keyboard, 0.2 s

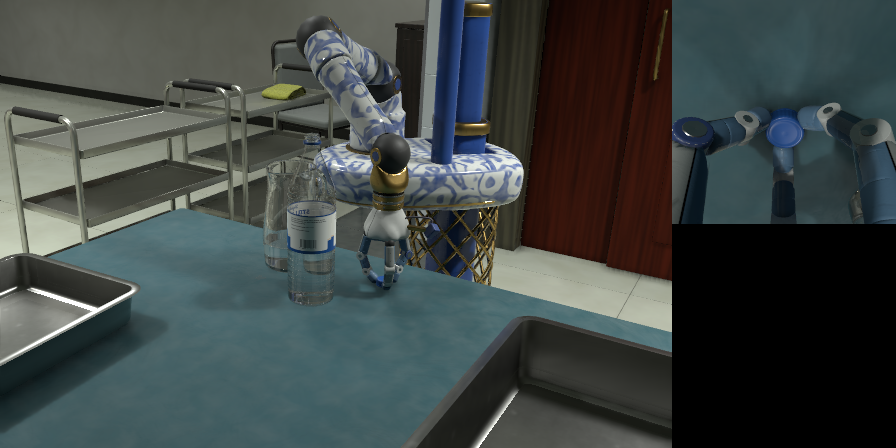R 107 572 1265, 0 100 0, -82 0 -57, 25, tips 0 -20 146, 18 10 146, -19 10 146. Camera 587, 1 34 94, 100 -2 0

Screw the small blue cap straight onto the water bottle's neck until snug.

> x15
